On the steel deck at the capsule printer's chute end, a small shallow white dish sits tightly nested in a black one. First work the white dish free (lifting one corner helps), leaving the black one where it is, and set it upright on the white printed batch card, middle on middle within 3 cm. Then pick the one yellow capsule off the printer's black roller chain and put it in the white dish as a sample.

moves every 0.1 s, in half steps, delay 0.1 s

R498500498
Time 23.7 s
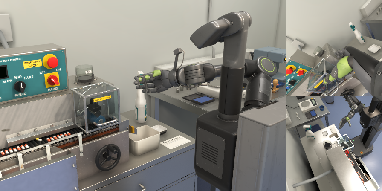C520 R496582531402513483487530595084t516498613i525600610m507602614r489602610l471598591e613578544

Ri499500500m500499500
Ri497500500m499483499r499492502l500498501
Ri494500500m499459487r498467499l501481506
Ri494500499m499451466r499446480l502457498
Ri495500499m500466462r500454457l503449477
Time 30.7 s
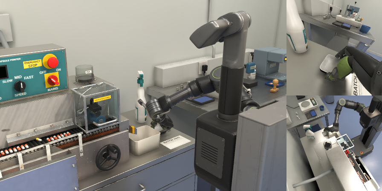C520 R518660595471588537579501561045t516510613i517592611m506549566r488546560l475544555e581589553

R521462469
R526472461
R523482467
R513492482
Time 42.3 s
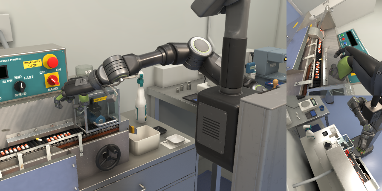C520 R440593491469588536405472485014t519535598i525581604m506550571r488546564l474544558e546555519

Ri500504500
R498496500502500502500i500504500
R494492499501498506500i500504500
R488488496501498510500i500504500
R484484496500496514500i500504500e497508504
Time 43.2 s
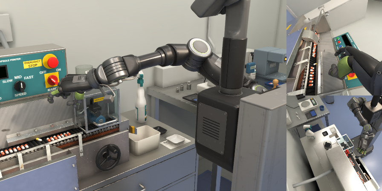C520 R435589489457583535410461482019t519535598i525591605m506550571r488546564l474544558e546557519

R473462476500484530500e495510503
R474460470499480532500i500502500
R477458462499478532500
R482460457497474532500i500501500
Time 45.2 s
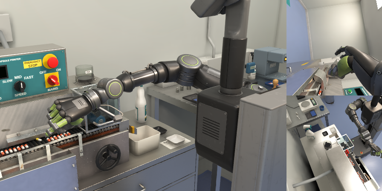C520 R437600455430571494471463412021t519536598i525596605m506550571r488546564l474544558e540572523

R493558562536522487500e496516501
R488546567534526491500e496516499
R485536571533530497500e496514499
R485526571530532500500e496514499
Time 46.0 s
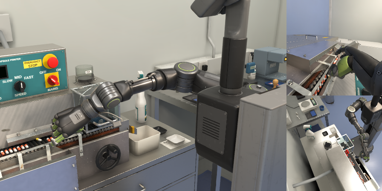C520 R433616482444568546439503421021t519536598i525596605m506550571r488546564l474544558e538578523

R488486553516528515500e498510500
R491484545514526516500e498508500
R492484539512522516500e498508500
R493484533510518514500e500506500
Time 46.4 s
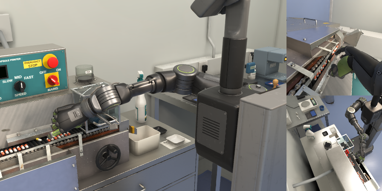C520 R430614493449558563424504435021t519536598i525596605m506550571r488546564l474544558e537580523

R496486526508514511500e496506497
R497488520505512509500e500506500
R498490512503508507500
hold
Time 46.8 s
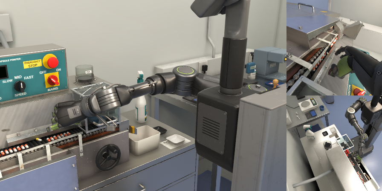C520 R429611499451550572418501443021t519536598i525596605m506550571r488546564l474544558e537581523

R502496502
hold
hold
hold
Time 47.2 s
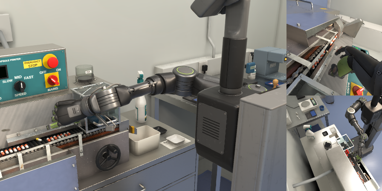C520 R429611500452549573417500445021t519536598i525596605m506550571r488546564l474544558e537581523

Ri500498501
hold
Ri500501500
Ri500503500
hold
hold
Ri500502500
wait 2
R495508505502502502500i500502500
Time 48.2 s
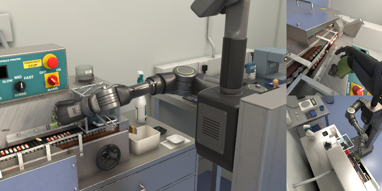C520 R429611500452549573417500445023t519536598i525598605m506550571r488546564l474544558e537581523

R490516515504502503500
R487522520506502501500
R487520518506500501500i501502500
R489518517
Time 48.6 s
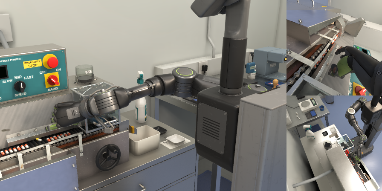C520 R427613503452547574416501446024t519535598i525600605m506550571r488546564l474544558e537582523

R490514513504500503500i500502500
R492512513
R493510509502502500500i500502500
R497506508502502500500
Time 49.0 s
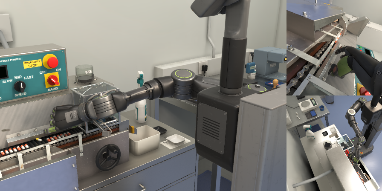C520 R425616506452544576416501446025t519535598i526602605m506550571r488546564l474544558e536584522

R500502502i500502500
Ri500502500
hold
Ri500502500
Ri501505498
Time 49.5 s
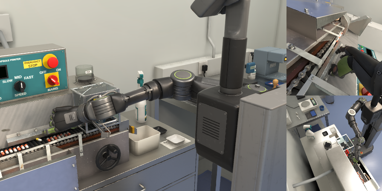C520 R425617507453544576415502447026t519535598i526606605m506550571r488546564l474544558e536584521

R500502500502500502500i501506498
R500504502504500503500i500505498
R500506502506500503500i500504499
R498504502506500503500i500504499
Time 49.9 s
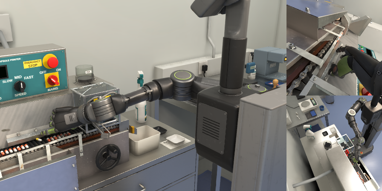C520 R424618507452542577415502447029t519535598i526612603m506550571r488546564l474544558e536585521

R498504502i500504498
R500504502504500503500i500504498
R499504504504500503500
R500504502504500503500
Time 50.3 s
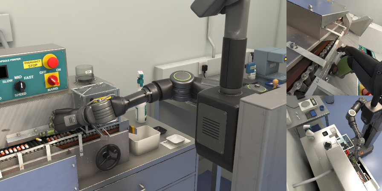C520 R424619508451539578415502447032t519536598i527617601m506550571r488546564l474544558e535585521

hold
hold
hold
R500500500
R498506498
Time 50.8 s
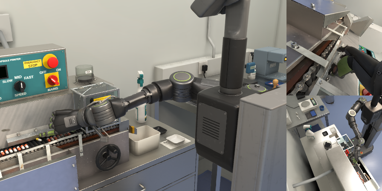C520 R424619508451538579415502447032t519536598i527618600m506550571r488546564l474544558e535586521

R496508497
hold
R500502500
hold
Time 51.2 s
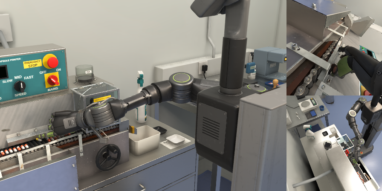C520 R423621508451538579415502447032t519536598i527618600m506550571r488546564l474544558e535586520

hold
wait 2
R500502498
R500504498
hold
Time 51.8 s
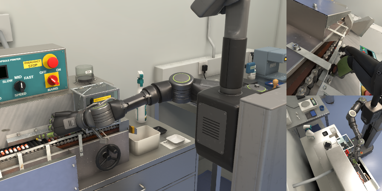C520 R423621508451538579415502447032t519536598i527618600m506550571r488546564l474544558e535587520

R502502498
hold
Ri501500500
Ri502500500
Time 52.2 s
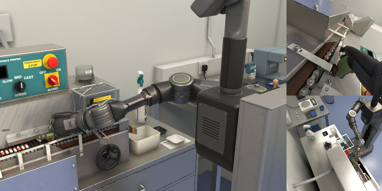C520 R423622508451538579415502447032t519536598i526618600m506550571r488546564l474544558e535587520

Ri503500500
Ri503501499
hold
Ri503502498
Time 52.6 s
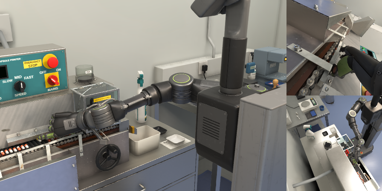C520 R423622508451538579415502447032t519536598i527618600m506550571r488546564l474544558e535587520

Ri502502499
hold
R500500500i500499501
Ri499496503
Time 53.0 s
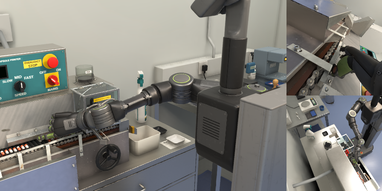C520 R423622508451538579415501447033t519536598i528620599m506550571r488546564l474544558e535587520

Ri498494505
Ri498493505
Ri499497502
R503500496i501503498
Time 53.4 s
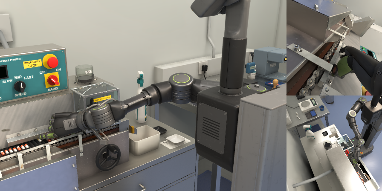C520 R423622508451538579415502447030t519536598i526613603m506550571r488546564l474544558e535587520

R505500495496498497500
R507500491491498495500i502505497
R507500491487500492500i503506496
R507500491487500492500i504506496
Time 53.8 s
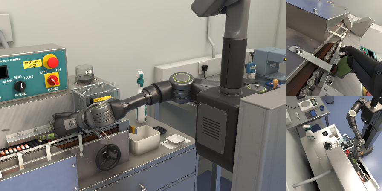C520 R424622507451542577416501446032t519536598i526617601m506550571r488546564l474544558e535587520

R507498491485500492500i505505495
R509500491485500492500i505504496
R509500491485500490500i504504496
R509498491485500490500
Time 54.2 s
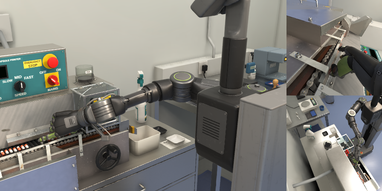C520 R425623505454552572416500446034t519536598i529622597m506550571r488546564l474544558e535586521

R507498491485500490500i502503497
R507498491485500492500
R507498491487500492500
R507498495i502503497
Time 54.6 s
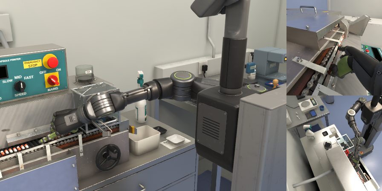C520 R426623503458562566416500446035t519536598i530623596m506550571r488546564l474544558e536585522

R505498497
hold
hold
hold
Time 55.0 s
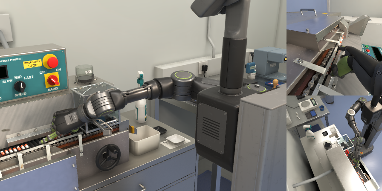C520 R427623502459564565416500446035t519536598i532624595m506550571r488546564l474544558e536585522

R504484499494504497500
R507472497490506497500
R511464494486508496500
R516466490486508496500
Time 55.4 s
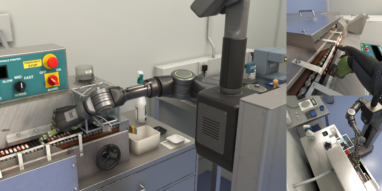C520 R428620502461567563415500448036t519536598i532625594m506550571r488546564l474544558e536584522

R518466489484510496500
R518468490484510498500
R513480494
R507490497496502499500e498506502
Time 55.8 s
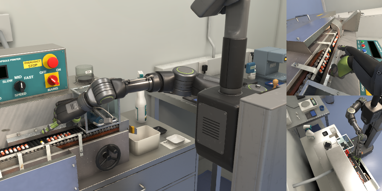C520 R431614500466574558411496454036t519536598i532625594m506550571r488546564l474544558e537581522

Re498508500
hold
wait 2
Rt507503504
Rt508515503
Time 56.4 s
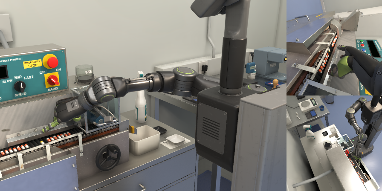C520 R431613500467575558411496454036t519536598i532625594m506550571r488546564l474544558e537582523

Rt507519499
Rt504522496
Rt503521494
Rt502514497
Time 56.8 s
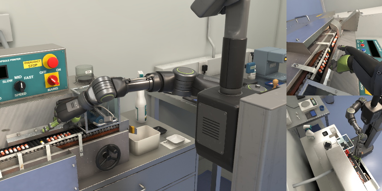C520 R431613500467575558411496454019t526552599i532625594m506550571r488546564l474544558e537582523

Rt501507501
Rt500501505
Rt500498506
Rt500497505
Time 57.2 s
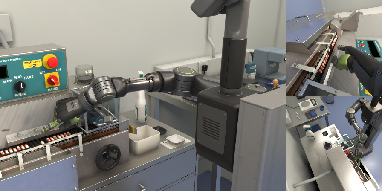C520 R431613500467575558411496454007t528565599i532625594m506550571r488546564l474544558e537582523

Rt500497504
hold
Rt499498502
Rt497495503i496492506
Ri494490508
Rt497496503i495490508
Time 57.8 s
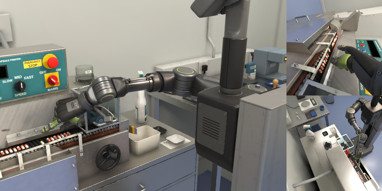C520 R431613500467575558411496454011t527560606i532624596m506550571r488546564l474544558e537582523

Ri498489507
Rt499498501i499489506
Ri500489506
Rt500499501i499489505
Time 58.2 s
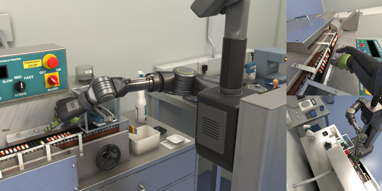C520 R431613500467575558411496454007t524556608i527609606m506550571r488546564l474544558e537582523

Ri499489504
Ri499490503
Rt500499500i499488503
Ri499489502
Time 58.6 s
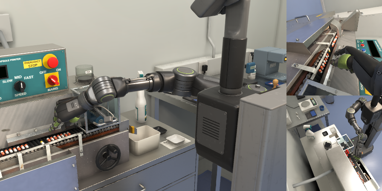C520 R431613500467575558411496454002t524555609i526595611m506550571r488546564l474544558e537582523

Ri500491501
Ri500495501
R500500498t500499500i500499500
R491502495505490507500i500499500
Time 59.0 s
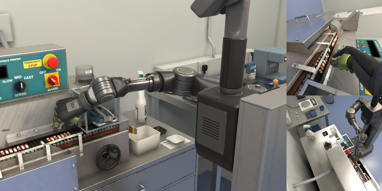C520 R431613500467575558411496454000t524554609i525584613m506550571r488546564l474544558e537582523

R479506489508480513500t501501499
R472508486511474518500
R470508485511474518500t500501500i500499500
R472508486511474518500
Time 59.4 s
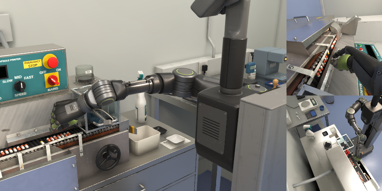C520 R428614498456569557417493445000t525554609i525583613m506550571r488546564l474544558e537583523

R472508486511474518500t500501500
R473510488511474518500t500501500
R473512490510474516500t499500500i500499500
R479516495508480511500t500499500
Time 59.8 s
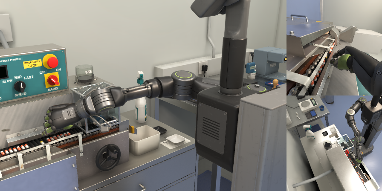C520 R421616496439559553429489431000t524555609i525582613m506550571r488546564l474544558e536586523

R484518500507486507500
R494512501
Ri500499500
hold
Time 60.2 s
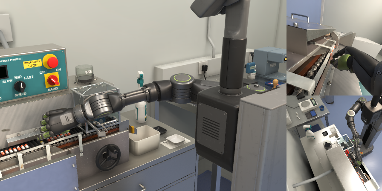C520 R417619495431553549437489423000t524554609i525582613m506550571r488546564l474544558e536588522

Rt500501500
hold
R500500500498502502500i500499500
R500504500496504501500t500500501
R500508500494504501500t500499500
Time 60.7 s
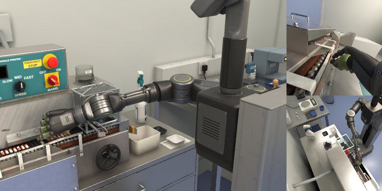C520 R417619495431553549437488424000t524555609i525581613m506550571r488546564l474544558e536588522

R498508500494504501500
R498508500496504501500t500498500i500499500
R500510500498504500500t500499500
R500510498498502500500t500501500
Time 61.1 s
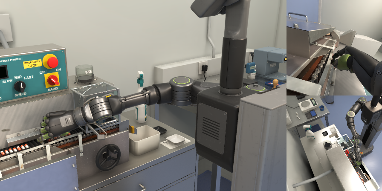C520 R417621495432554549435485426000t524554609i525580613m506550571r488546564l474544558e536590522

R500510498t500501500e500514498
R500508498i500499500
R502504500
hold
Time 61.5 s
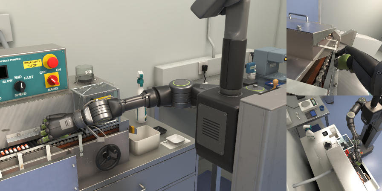C520 R417623495432555549434484426000t524555609i525579613m506550571r488546564l474544558e535593521

hold
Rt500498501
hold
hold
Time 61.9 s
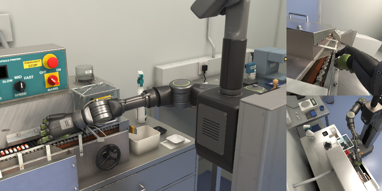C520 R417623495432555549434484426000t524555609i525579613m506550571r488546564l474544558e535593521

hold
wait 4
R500498498
R498500498
R498500498
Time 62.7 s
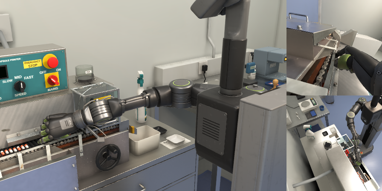C520 R417623495432555549434484426000t524555609i525579613m506550571r488546564l474544558e535593521

Ri500499500
hold
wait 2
Ri500499500
hold
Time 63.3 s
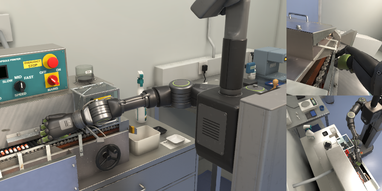C520 R416623495432555549434484426000t524555609i525578613m506550571r488546564l474544558e535593521

hold
hold
Ri500499500
hold
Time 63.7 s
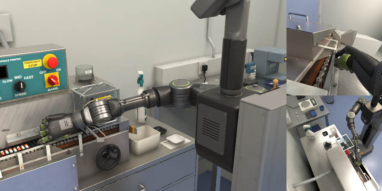C520 R416623495432555549434484426000t524555609i525577613m506550571r488546564l474544558e535593521

hold
hold
Rt501499500i501499500
hold
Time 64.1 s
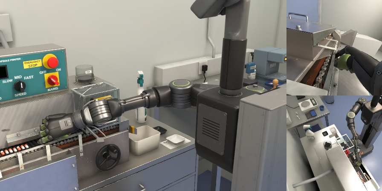C520 R416623495432555549434484426000t524555609i525577613m506550571r488546564l474544558e535593521

hold
Rt501501500
hold
hold
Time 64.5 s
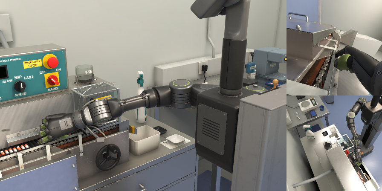C520 R416623495432555549434484426000t524555609i526577613m506550571r488546564l474544558e535593521

Rt500501499
Rt500499500
hold
hold
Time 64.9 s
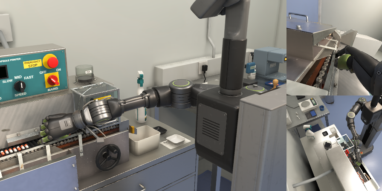C520 R416623495432555549434484426000t525555608i526577613m506550571r488546564l474544558e535593521

Rt499502499i500502500
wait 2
Rt499501500i500502500
Ri499499500
Ri499499500
Rt499500500i499499500
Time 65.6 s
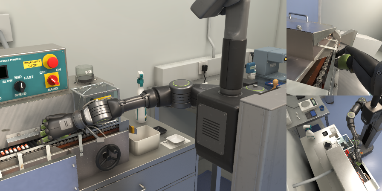C520 R416623495432555549434484426000t523557608i525578613m506550571r488546564l474544558e535593521

Rt499499500i500499500
hold
hold
Ri500499500
R500502498
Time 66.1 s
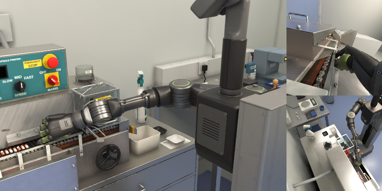C520 R416623495432555549434484426000t522556608i525578613m506550571r488546564l474544558e535593521

hold
hold
R502500500i500499500
hold
hold
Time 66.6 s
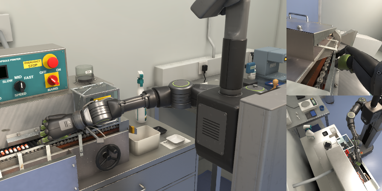C520 R416624495432555549434484426000t522556608i525577613m506550571r488546564l474544558e535593520

hold
Rt501500500
hold
hold
Rt501500500
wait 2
Rt501500500
hold
